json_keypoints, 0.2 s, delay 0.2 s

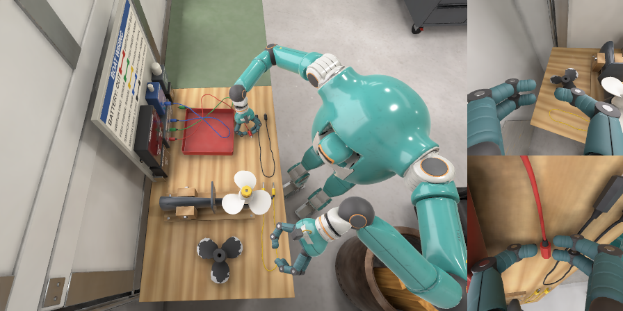R 290 -324 1, -4 40 -92, -96 24 14, 20, tips 0 -19 127, 12 19 129, -12 17 129. L 566 161 356, 77 -9 -63, -32 -92 -25, 25, tips 0 22 129, 12 -21 130, -12 -21 130. Base. Camera 663 127 1063, -21 -34 -92, -83 55 -1
{"right": {"points": [294.2, -371.4, 111.6, 309.1, -328.6, -1.4, 270.4, -319.0, 4.3], "thumb": [0.0, -19.2, 126.9], "index": [11.5, 18.9, 128.8], "middle": [-11.5, 17.5, 129.3]}, "left": {"points": [473.8, 172.5, 432.0, 558.8, 140.4, 350.3, 573.1, 181.9, 361.4], "thumb": [0.0, 21.8, 129.1], "index": [11.5, -20.6, 130.1], "middle": [-11.5, -20.6, 130.2]}, "base": [0.0, 0.0, 0.000]}

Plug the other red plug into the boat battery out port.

{"right": {"points": [294.8, -372.5, 123.9, 299.3, -326.3, 12.8, 280.0, -321.8, 15.7], "thumb": [0.0, 1.7, 116.7], "index": [11.5, -0.5, 120.5], "middle": [-11.5, -1.0, 120.8]}, "left": {"points": [473.6, 171.9, 432.7, 558.6, 139.7, 351.1, 572.9, 181.4, 362.3], "thumb": [0.0, 21.5, 129.0], "index": [11.5, -20.7, 130.1], "middle": [-11.5, -20.7, 130.1]}, "base": [-0.1, 0.0, 0.000]}
